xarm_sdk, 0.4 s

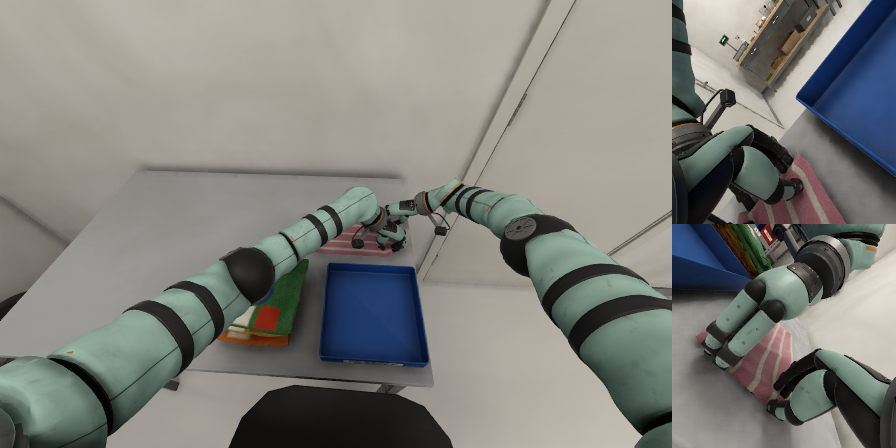R 620 -106 16, 15 24 -96, 9 96 25, 11, tips 12 27 104, 18 52 105, 4 51 105. L 535 -106 13, 9 1 -100, -5 100 0, 17, tips 13 -24 104, 18 -54 105, 4 -53 105. Base. Camera 123 5 595, 64 6 -77, 8 -100 -1
right.set_servo_cartesian([620.1, -106.5, 15.5, 165.4, 6.9, 172.6])
right.set_gripper_position(120)
right.move_thumb(12.2, 27.3, 104.2)
right.move_index(17.7, 52.0, 105.1)
right.move_middle(3.8, 50.7, 105.3)
left.set_servo_cartesian([534.6, -105.6, 13.4, 179.8, 5.2, -177.2])
left.set_gripper_position(183)
left.move_thumb(12.8, -23.6, 104.2)
left.move_index(17.6, -54.3, 105.2)
left.move_middle(3.5, -53.0, 105.4)
base.move(0.0, 0.0, 0.0)

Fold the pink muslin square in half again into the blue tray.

right.set_servo_cartesian([620.5, -102.1, 12.4, 163.3, 6.6, 172.4])
right.set_gripper_position(0)
right.move_thumb(12.2, 32.4, 105.0)
right.move_index(17.7, 44.6, 105.2)
right.move_middle(3.8, 42.8, 105.5)
left.set_servo_cartesian([534.5, -101.5, 12.6, 179.9, 5.1, -177.2])
left.set_gripper_position(50)
left.move_thumb(12.6, -28.4, 104.2)
left.move_index(17.5, -46.9, 105.2)
left.move_middle(3.5, -44.5, 104.7)
base.move(0.1, -0.2, 0.0)
